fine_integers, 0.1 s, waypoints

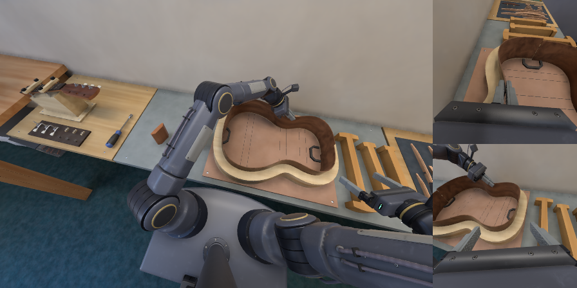R 289 -416 1051, 77 28 -58, 34 -94 0, 110. L 592 -238 963, -1 -77 -64, -100 0 1, 4. Base. Head 13 60. Camera 37 14 1534, 49 12 -87, 23 -97 0
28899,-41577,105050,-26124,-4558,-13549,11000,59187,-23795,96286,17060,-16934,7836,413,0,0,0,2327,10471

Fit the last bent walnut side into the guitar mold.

28901,-41522,105072,-26132,-4568,-13556,11000,59332,-23680,95686,17082,-17045,7815,4412,-26,10,-2,2327,10471
